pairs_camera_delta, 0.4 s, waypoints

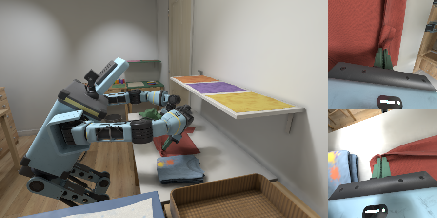R 4 221 1070, -56 81 19, -17 -33 93, 3. L -5 122 1330, -38 90 23, -92 -39 -1, 3. Base. Camera 598, -1 -95 -33

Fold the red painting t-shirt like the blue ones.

R: position x=+3 y=+8 z=+4 rotation rx=-0.8 ry=-1.3 rz=+3.8 grip=-3 | L: position x=+5 y=+16 z=+7 rotation rx=+0.2 ry=-0.5 rz=+1.3 grip=-3
